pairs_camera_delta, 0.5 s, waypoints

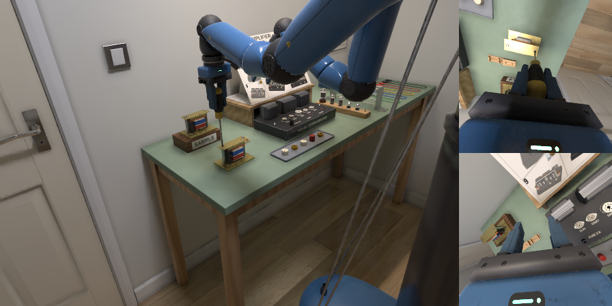R 125 -295 1186, -28 55 79, 96 10 27, 50. L -37 -158 955, 7 88 46, -74 36 -57, 30. Base. Camera 538, -7 -88 -47

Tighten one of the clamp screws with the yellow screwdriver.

R: position x=+0 y=+0 z=+0 | L: position x=+1 y=+1 z=+4 rotation rx=+5.0 ry=+58.9 rz=+31.0 grip=-30 | base forward=+0 left=+0 turn_left=+0.0
